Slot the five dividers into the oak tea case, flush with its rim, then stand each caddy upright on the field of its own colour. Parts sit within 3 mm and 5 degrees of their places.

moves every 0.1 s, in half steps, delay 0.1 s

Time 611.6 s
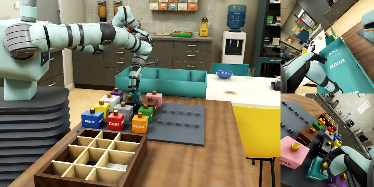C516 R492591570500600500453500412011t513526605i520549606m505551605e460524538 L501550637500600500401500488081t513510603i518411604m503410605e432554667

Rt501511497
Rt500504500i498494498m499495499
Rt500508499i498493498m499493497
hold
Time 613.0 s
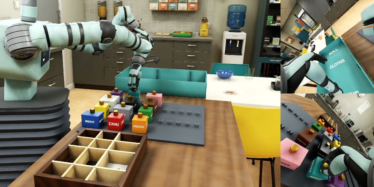C516 R492587570500600500453500412011t512525605i519548605m504549605e460522537 L501550637500600500401500488081t513510603i518411604m503410605e432554667

R483410449
R478418424
R473436404e508442395
R470452393
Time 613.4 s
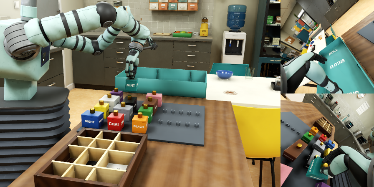C516 R489570558500600500453500412011t511525605i519548605m504549605e462505523 L501550637500600500401500488081t513510603i518411604m503410605e432554667

R467464387
R466474384
R464482380
R462488376
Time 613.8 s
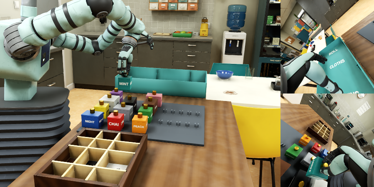C516 R482563533500600500453501411011t511525605i519548605m504549605e461496497 L501550637500600500401500488081t513510603i518411604m503410605e432554667

R464492376
R464496376
R463498374
R463498374
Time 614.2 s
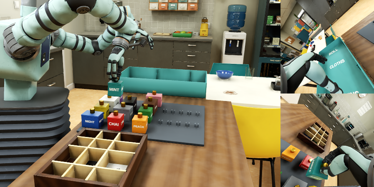C516 R474562506500600501453501412011t511525605i519548605m504549605e452492472 L501550637500600500401500488081t513510603i518411604m503410605e432554667

R463498374
R462498376
R464496376
R464496376
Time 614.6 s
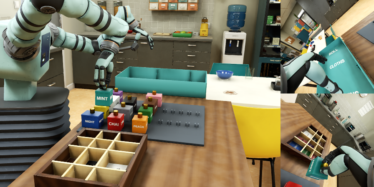C516 R467562478500600501453501412011t511525605i519548605m504549605e434492451 L501550637500600500401500488081t513510603i518411604m503410605e433554667

R464498376e405550429
R463500378e406570436
R464502380e408570450
R465502382e415556469
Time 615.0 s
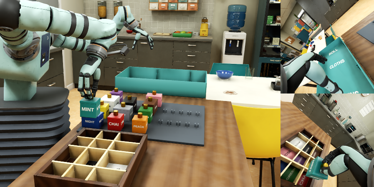C516 R460563452500600502453501412011t511525605i519548605m504549605e412503435 L501550637500600500401500488081t513510603i518411604m503410605e433555667

R465504386e421532482
R465506391e432514492
R466508394e442502498
R470514402e457494502
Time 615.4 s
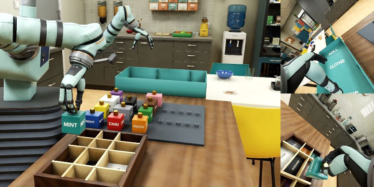C516 R453565427500600502453501412011t511525605i519548605m504549605e394512430 L501550637500600500401500488081t513510603i518411604m503410605e433554666

R472520412e469492504
R479524431e484492503
R484524452e495492503
R488522470e501494502
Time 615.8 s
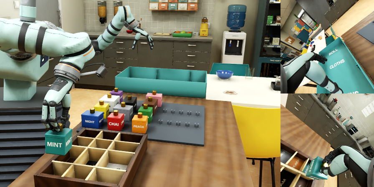C516 R448570410500600501453501412011t511525605i519548605m504549605e386510430 L501550637500600500401500488081t513510603i518411604m503410605e433555666

R492518484
R494514492
R496508497
R497506499
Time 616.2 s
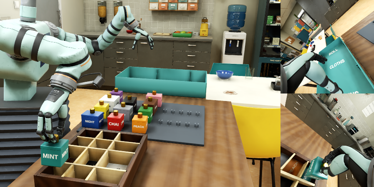C516 R447575406500600500453500412011t511525605i519548605m504549605e386510430 L501550637500600500401500488081t513510603i518411604m503410605e433555666

R498502501
R499498503
hold
hold
R496496502
